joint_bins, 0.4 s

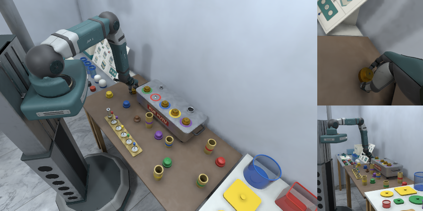R joints -51 79 95 -31 0, 376 420 16, 0 -1 -100, 62 78 0, 29, tips 15 16 124, 15 77 126, 7 43 74. Torso joints 823. Camera 330 -589 900, 17 68 -72, 98 -18 6

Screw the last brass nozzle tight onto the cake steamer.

128 128 128 128 128 30 129 139 126 129 116 125 128 128 126 128
